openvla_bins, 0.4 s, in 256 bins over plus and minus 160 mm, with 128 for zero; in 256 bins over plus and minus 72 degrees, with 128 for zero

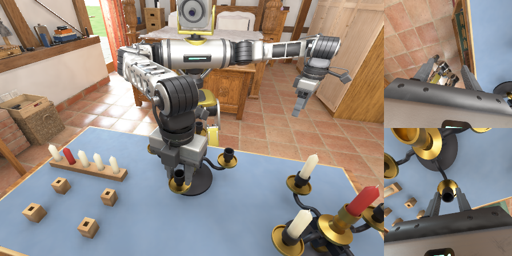R -30 114 426, -2 81 59, 92 25 -31, 37. L 391 -69 653, -1 81 59, -67 43 -60, 67. Base. Camera 488, 1 -81 -59

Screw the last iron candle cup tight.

128 128 128 128 125 126 0 128 128 128 128 128 128 155 128 128 128
